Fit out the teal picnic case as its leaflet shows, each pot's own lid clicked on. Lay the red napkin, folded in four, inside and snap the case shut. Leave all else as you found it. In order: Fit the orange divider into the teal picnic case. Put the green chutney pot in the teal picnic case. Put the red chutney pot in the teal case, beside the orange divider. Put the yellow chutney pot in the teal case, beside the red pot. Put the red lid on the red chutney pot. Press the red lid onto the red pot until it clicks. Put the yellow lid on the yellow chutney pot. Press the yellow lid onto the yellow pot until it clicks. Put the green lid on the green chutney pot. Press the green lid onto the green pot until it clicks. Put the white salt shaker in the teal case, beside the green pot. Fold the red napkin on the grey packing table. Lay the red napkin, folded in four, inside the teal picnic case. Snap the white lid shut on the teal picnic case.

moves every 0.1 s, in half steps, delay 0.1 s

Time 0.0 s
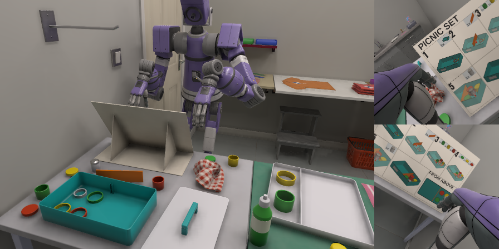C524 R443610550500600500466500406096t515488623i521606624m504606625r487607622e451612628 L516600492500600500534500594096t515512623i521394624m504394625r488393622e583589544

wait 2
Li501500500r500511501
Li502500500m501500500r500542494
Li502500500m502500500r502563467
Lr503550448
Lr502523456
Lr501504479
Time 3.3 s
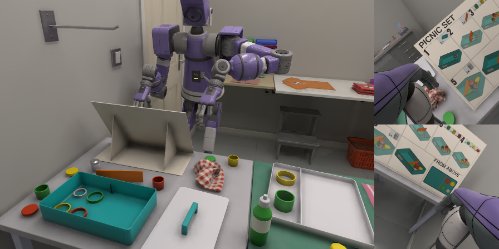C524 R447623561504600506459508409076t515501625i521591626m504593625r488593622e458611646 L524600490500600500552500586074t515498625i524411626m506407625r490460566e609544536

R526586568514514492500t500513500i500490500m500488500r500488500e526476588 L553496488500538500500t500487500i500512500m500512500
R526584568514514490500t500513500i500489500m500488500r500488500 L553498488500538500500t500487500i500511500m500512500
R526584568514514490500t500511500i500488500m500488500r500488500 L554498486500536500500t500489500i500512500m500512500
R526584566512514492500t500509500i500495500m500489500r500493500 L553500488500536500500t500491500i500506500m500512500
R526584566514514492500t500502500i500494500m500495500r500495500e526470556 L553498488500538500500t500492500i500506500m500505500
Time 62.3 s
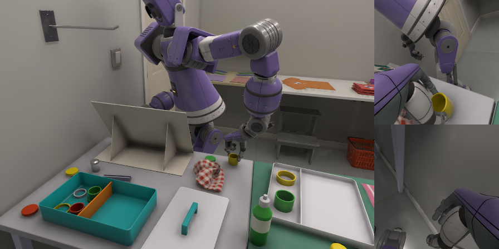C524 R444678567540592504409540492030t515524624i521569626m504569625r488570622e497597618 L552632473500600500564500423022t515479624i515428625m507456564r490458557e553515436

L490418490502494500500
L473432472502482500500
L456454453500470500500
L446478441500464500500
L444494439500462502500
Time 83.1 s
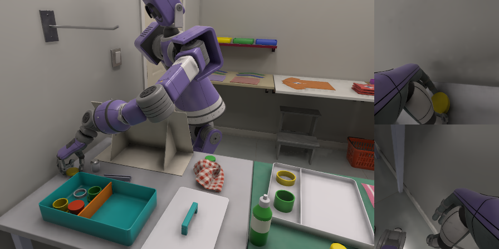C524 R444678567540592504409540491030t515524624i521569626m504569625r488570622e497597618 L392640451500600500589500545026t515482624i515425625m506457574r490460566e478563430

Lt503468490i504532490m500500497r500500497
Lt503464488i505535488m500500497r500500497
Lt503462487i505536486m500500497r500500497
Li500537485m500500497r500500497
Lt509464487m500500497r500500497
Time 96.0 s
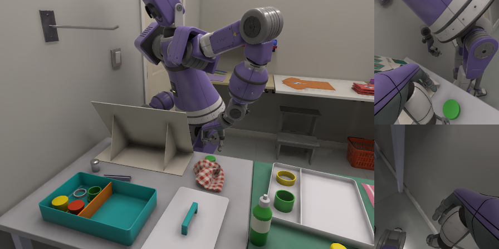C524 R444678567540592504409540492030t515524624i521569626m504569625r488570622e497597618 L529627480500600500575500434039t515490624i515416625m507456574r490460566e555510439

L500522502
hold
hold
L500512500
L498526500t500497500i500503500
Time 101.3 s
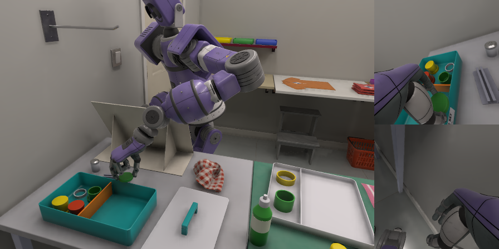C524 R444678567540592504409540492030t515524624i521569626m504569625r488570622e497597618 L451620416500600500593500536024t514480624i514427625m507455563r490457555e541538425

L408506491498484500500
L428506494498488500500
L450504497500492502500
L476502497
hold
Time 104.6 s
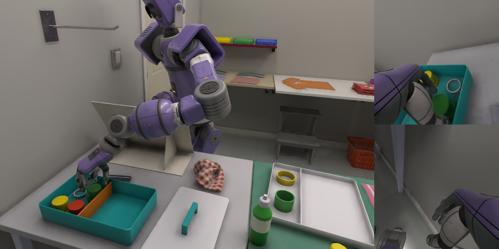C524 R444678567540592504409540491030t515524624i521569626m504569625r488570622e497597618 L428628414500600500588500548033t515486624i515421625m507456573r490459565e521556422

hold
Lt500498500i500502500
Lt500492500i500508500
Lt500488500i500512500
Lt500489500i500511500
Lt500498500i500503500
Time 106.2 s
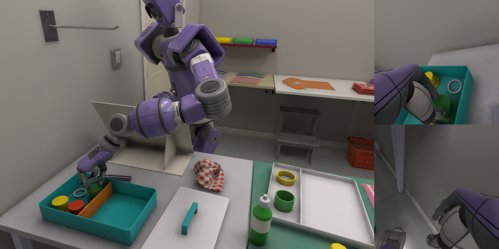C524 R444678567540592504409540491030t515524624i521569626m504569625r488570622e497597618 L428628414499600500588500547010t515471624i515437625m506456575r490460566e521556422

L504528499t500498500
L504532499
L506532499i499496501
L506528499t500494499i500499500m500500499
L506508499t501490498i501504499m500500497r500500498
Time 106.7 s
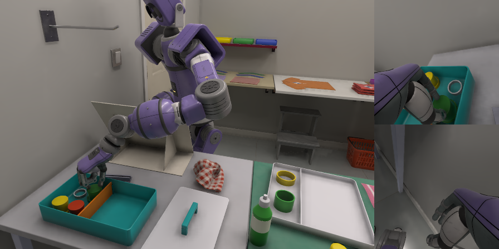C524 R444678568540592504409540491030t515524624i521569626m504569625r488570622e497597618 L427628414498600500588502548012t515474625i515438624m506456575r490460566e521557423

L506490499r500500497
L504486499m500500497r500500497
Lt500496499m500500497r500500497
L500496502t499505501i498494502m500500502r500500503
hold
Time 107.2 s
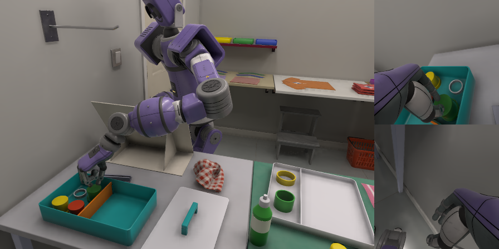C524 R444678567540592504409540491030t515524624i521569626m504569625r488570622e497597618 L428627414500600500588500548001t516465623i516442623m506456570r490460562e522556422

L498496500m500501503
L500480500m500500502
L500468500
L500476502
L500492500
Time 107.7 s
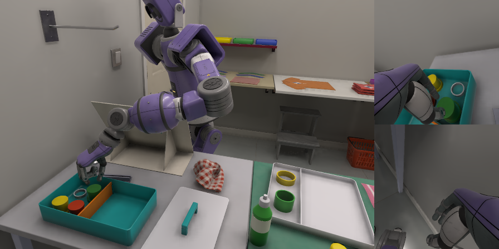C524 R444678567540592504409540491030t515524624i521569626m504569625r488570622e497597618 L428622414500600500588500547009t515470624i515436626m506456574r490460566e523554422

hold
L500500500t500501501
L497500507500504500500t500507501i500494500
L494498519500512500500t500512500i500488500
L490498533500522500500t500511500i500488500
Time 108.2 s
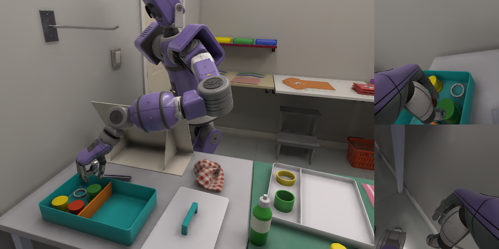C524 R444678567540592504409540491030t515524624i521569626m504569625r488570622e497597618 L428622415500600500589500546015t515474625i515432626m506456575r490460566e523554422

L486496542500530500500
L482496550500534500500
L482496554500536500500
L479496555500538500500
L482496554500538500500
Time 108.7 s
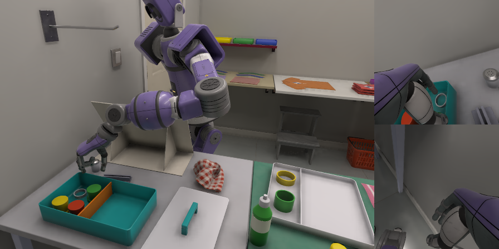C524 R444678567540592504409540491030t515524624i521569626m504569625r488570622e497597618 L424621427500600500598500519029t514483625i515422626m506456575r490460566e521555422

L482496554500538500500
L481496555500538500500
L482496554500538500500
L481496555502538500500
L482494554500538500500
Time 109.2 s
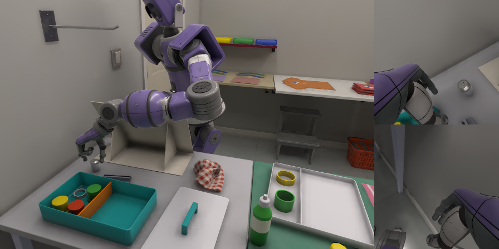C524 R444678567540592504409540492030t515524624i521569626m504569625r488570622e497597618 L419619441500600500599500484029t514483625i515422626m506456575r490460566e515557422

L482496554500538500500
L482498554500536500500e461506501
L482502550500534500500
L487512536500526498500
L492524523500516498500
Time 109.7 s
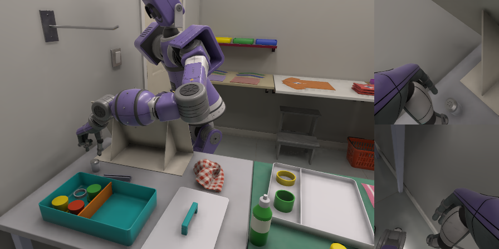C524 R444678567540592504409540492030t515524624i521569626m504569625r488570622e497597618 L414620455500600500588500452029t514483625i515422626m506456575r490460566e504560422

L496524511500508500500
L499514504
hold
hold
L500502500
L500514498502500500500
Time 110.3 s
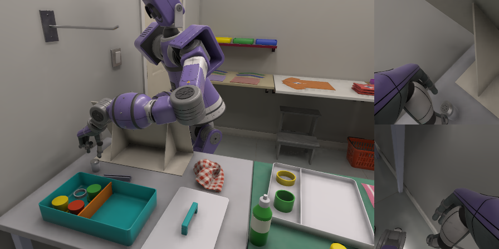C524 R444678567540592504409540491030t515524624i521569626m504569625r488570622e497597618 L413623457500600500586500449029t514483625i515422626m506456575r490460566e503562423

L500528498t500497500i500503500
L500536500t501494499i501505499m500500499r500500499
L500534500t500498500i500502500m500501500
L502532500i500501500
L500526498
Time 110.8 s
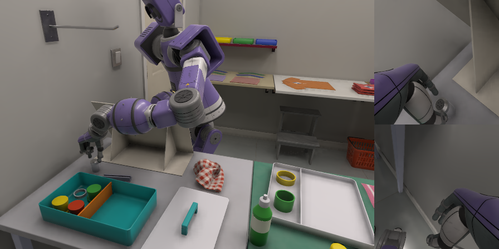C524 R444678567540592504409540491030t515524624i521569626m504569625r488570622e497597618 L413630457500600500586500449024t515480624i515426625m506457574r490460566e503565424

L500516500r500500501
Lm500499500
hold
Lt501496500i500503500
Lt501494500i500505500
Lt500494500
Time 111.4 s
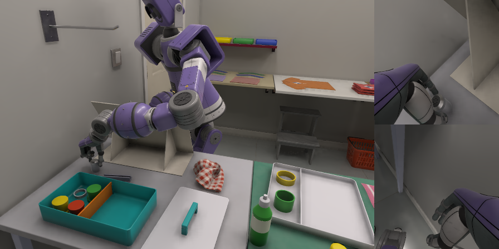C524 R444678567540592504409540491030t515524624i521569626m504569625r488570622e497597618 L413633457500600500586500449024t515480625i515426625m506456574r490460566e502566425

Lt500495500i500505500
Lt500495500i500505500
Lt500495499i500505499m500500499r500500499
Lt501487496i502512496m500500497r500500497
Lt502480494i503520494
Lt502479493i503520494m500500497r500500497
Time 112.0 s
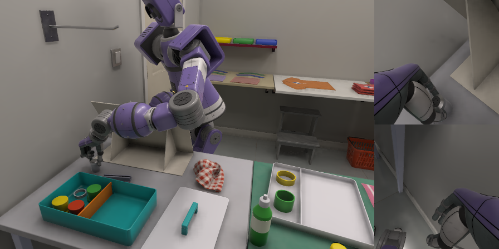C524 R444678567540592504409540492030t515524624i521569626m504569625r488570622e497597618 L413633457500600500586500449015t515474624i516431625m506456572r490460564e502566425

Lt502479494i502521494m500500497r500500497
Lm500500497r500500497
Lm500500497r500500497
Lm500500497r500500497
L500496500
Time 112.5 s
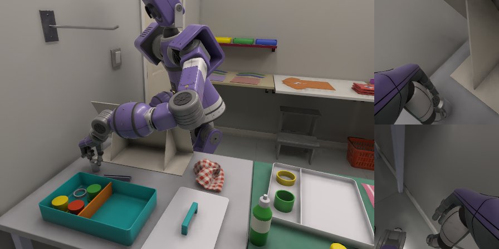C524 R444678567540592504409540492030t515524624i521569626m504569625r488570622e497597618 L413633457500600500586500449014t516473624i515432625m506456568r490460560e502566425

L500478500m500500497r500499498
L500456500
L501434496500502500500
L500422488500506500500m500499498r500499499
L500432467500516500500
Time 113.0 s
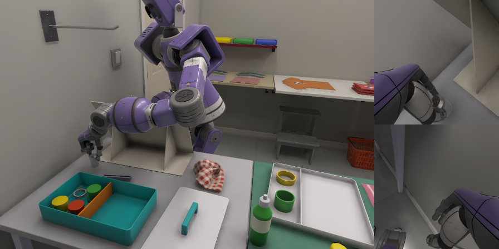C524 R444678567540592504409540492030t515524624i521569626m504569625r488570622e497597618 L413625456500600500586500449014t516473624i515432625m507456565r490459557e503563423

L500452445500528498500
L499476433500536498500t501479494r500499499
L499494433500538500500
L499502429500538500500e471498503
L499502429500538500500e462498505
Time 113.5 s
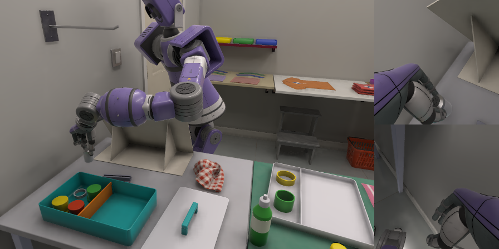C524 R444678567540592504409540492030t515524624i521569626m504569625r488570622e497597618 L413614443500600500571500430015t515473624i515432625m507455563r490457556e501559422

L499502429500538500500e454500508
L499504433500538500500e447500512
L500504437498536500500
L499502441498532502500
L501502453498524500500
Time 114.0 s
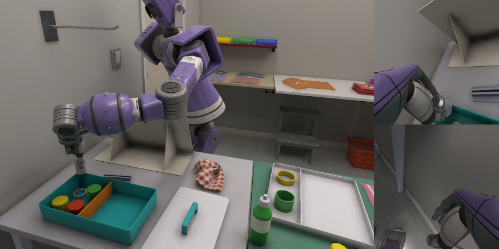C524 R444678567540592504409540491030t515524624i521569626m504569625r488570622e497597618 L413615425500600501544501410015t515473624i515432625m507455563r490457556e489558424

L500502467498516500500
L501500484498508500500
hold
hold
hold
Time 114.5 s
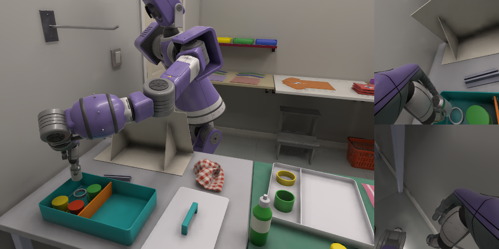C524 R444678567540592504409540491030t515524624i521569626m504569625r488570622e497597618 L414615418500600501532501405015t515473624i515432625m507455563r490457556e481557427

L500520500
L500540498
L500554500
L500554500
L500548500
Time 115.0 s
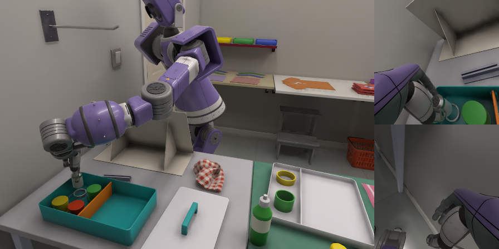C524 R444678567540592504409540492030t515524624i521569626m504569625r488570622e497597618 L414623418500600501532501405015t515473624i515432625m507455563r490457556e480560428

L502540500
L500528500
L500524500
L500514500
hold
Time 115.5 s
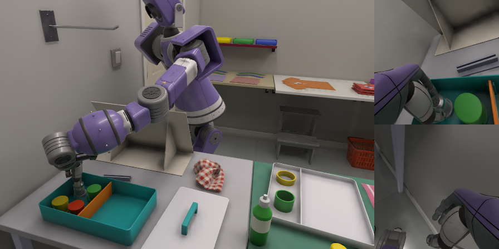C524 R444678567540592504409540491030t515524624i521569626m504569625r488570622e497597618 L414632418500600501532501405015t515473624i515432625m507455563r490457556e476564432

hold
Lt500489497i502511497
Lt501500500i500501500
Lt500501500i500499500
Lt500501500i500499500
Lt500502500i500498500
Lt500502500i500498500
Lt500503500i500497500
Lt500504500i500498500m500501503r500501502
Lt500503500m500501507r500501505
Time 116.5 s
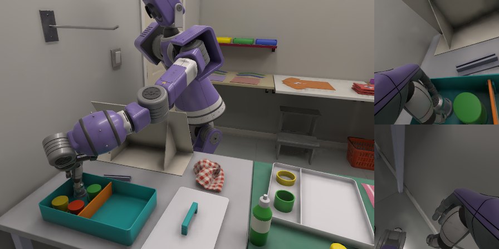C524 R444678567540592504409540491030t515524624i521569626m504569625r488570622e497597618 L414632418500600500532500405022t515478624i514427625m507455563r490457556e476564432

Lm500502507r500503506
Lm500500506r500502506
Lm500500505r500501505
Lm500500502
Lm500500502
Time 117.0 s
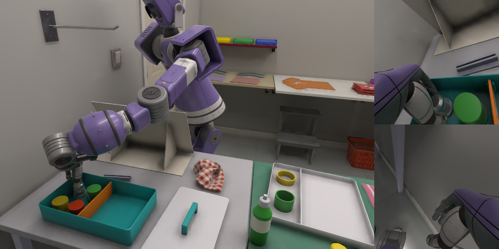C524 R444678567540592504409540491030t515524624i521569626m504569625r488570622e497597618 L414632418500600500532501405023t515480624i514426625m507457572r490460564e476564432

Lr500500501
L500488500
L500466500
L500442500500496500500
L500428500500488500500e536468472
L500430502500478500500e544468472
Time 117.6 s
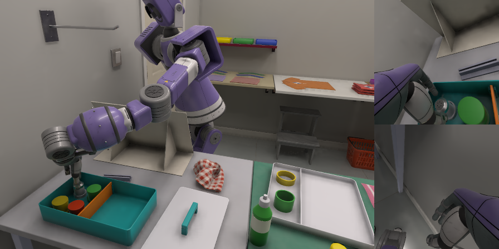C524 R444678567540592504409540491030t515524624i521569626m504569625r488570622e497597618 L414626418500600500533500406023t515480624i515426625m507457574r490460566e479562429

L498444502500470500500e548476474
L497462504502464500500
L497470504502462500500
L497470504500460500500
L499476504500462500500
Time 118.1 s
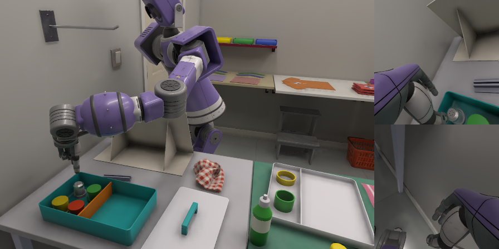C524 R444678567540592504409540492030t515524624i521569626m504569625r488570622e497597618 L413612419500600500557500418023t515480624i515426625m507457574r490460566e491557423

L499478504500462500500
L497478504500462500500
L497478504500462500500
L498480502500464500500
L498482502500470500500
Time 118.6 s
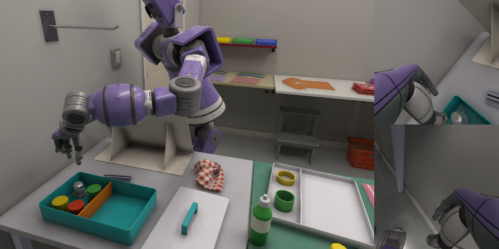C524 R444678567540592504409540491030t515524624i521569626m504569625r488570622e497597618 L413606420500600500581500442023t515480624i515426625m507457574r490460566e501554421

L498488502500480502500
L500492500500488502500
L500498500500494500500
L500500500
hold
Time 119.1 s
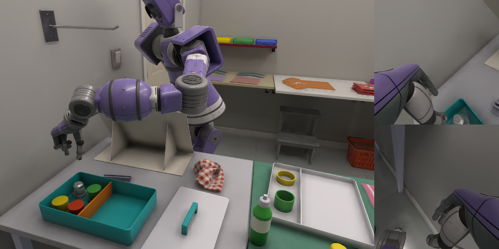C524 R444678567540592504409540491030t515524624i521569626m504569625r488570622e497597618 L412603420500600499590500457023t515480624i515426625m507457574r490460566e505552420

hold
B498501501
B493503503
B484507506
B475511509
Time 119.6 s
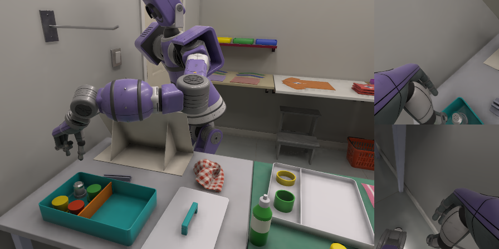C524 R446678567540591504409541491030t515524624i521569626m504569625r488570622e499597618 L416604419500600499591499458023t515480624i515426625m507457574r490460566e509552421

B466515512
B459517515
B452520518
B446523520
B442525522
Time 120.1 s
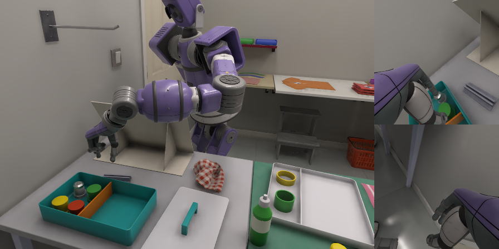C524 R469678567540591507410541486030t515524624i521569626m504569625r488570622e519597620 L447603418500600499593500463023t515480624i515426625m507457574r490460566e540552424

B439526523
B435527524
B433527525
B432528525
B433528525
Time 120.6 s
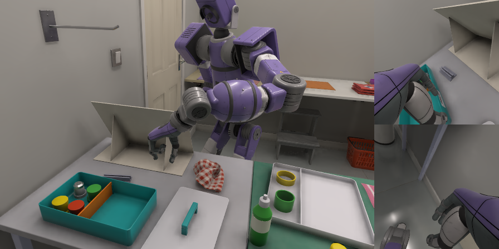C524 R500678568539591510411540479030t515524624i521569626m504569625r488570622e542597625 L490603418500600500595500470023t515480624i515426625m507457574r490460566e577552431

B435527524
B438526524
B442524522
B449521519
B454519517
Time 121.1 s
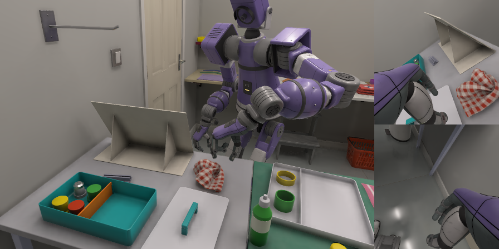C524 R533678573538592513413540471030t515524624i521569626m504569625r488570622e571597633 L536603422500600499598500478023t515480624i515426625m507457574r490460566e622552442

B461517515
B468514512
B476510509
B485506505
hold
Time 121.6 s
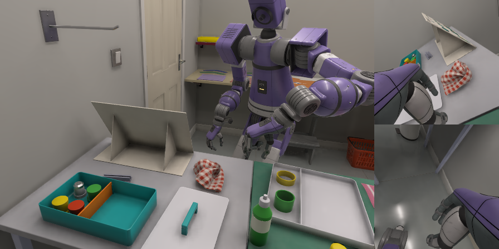C524 R550678576537592515414540467030t515524624i521569626m504569625r488570622e587597639 L560603426500600499599500483023t515480624i515426625m507457574r490460566e648552451

hold
hold
hold
hold
hold
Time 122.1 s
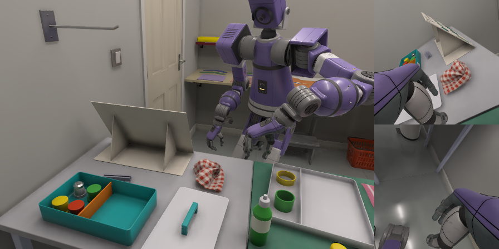C524 R550678576538592515415540467030t515524624i521569626m504569625r488570622e588597639 L560603426500600499599500483023t515480624i515426625m507457574r490460566e649552451

Lt500503501i501496501m499500505
Lt500513502i501485502m499495523
Lt500524501i503477501m498472544
Lt500527498i506477499m498448543
Lt500519497i506483497m499447526
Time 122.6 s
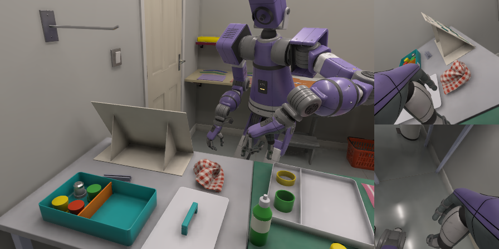C524 R550678576538592515415540467030t515524624i521569626m504569625r488570622e588597639 L560603426500600499599500483071t515503626i518403627m503431619r490460566e649552451

Li506491498m503464507
Lm502483500
Lm502493499
hold
R498498498 L498500500500498500500t500494501i500503501m500503500
